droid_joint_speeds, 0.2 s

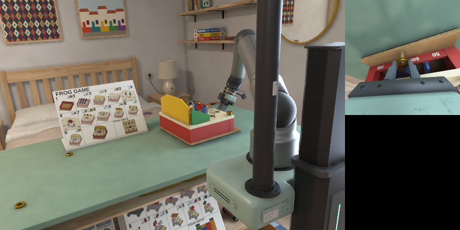R joints 25 54 -7 74 37 67 53, 618 -207 62, 10 48 -87, -98 21 0, 31. Torso joints 507. Base. Camera -521 612 502, 86 -41 -29, -45 -89 -7

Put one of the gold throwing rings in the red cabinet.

[0.00, 0.04, 0.01, -0.01, 0.01, -0.03, -0.02, 0.83, 0.000, 0.000, 0.000, 0.00]
